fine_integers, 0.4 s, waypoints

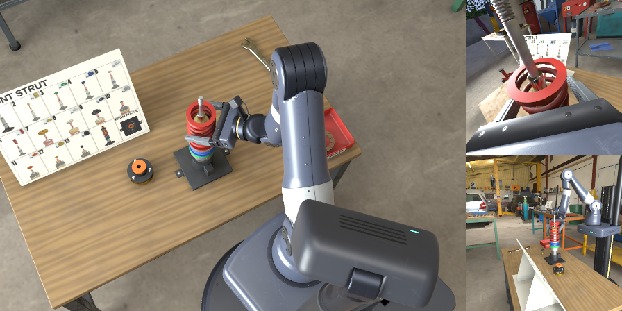R 498 -21 275, 78 50 -37, 55 -84 1, 92. Base. Camera -39 360 1584, 28 -28 -92, -64 -77 4
49771,-2087,27538,-22703,-6883,-15446,9232,0,0,0

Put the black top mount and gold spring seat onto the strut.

46133,-4566,28507,-22707,-7091,-15095,11000,-1,5,0
